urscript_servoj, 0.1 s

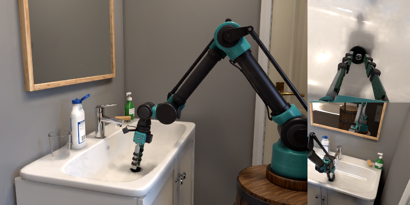R joints -46 37 142 0 78 1, 674 432 734, 15 15 -98, 71 -71 0, 35. Camera -488 933 1228, 88 -45 -16, -45 -89 0
servoj([-0.7955, 0.6386, 2.4838, -0.0039, 1.3579, 0.0088])
rq_move(177)

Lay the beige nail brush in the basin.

servoj([-0.7854, 0.6139, 2.4585, -0.0033, 1.3580, -0.0148])
rq_move(142)
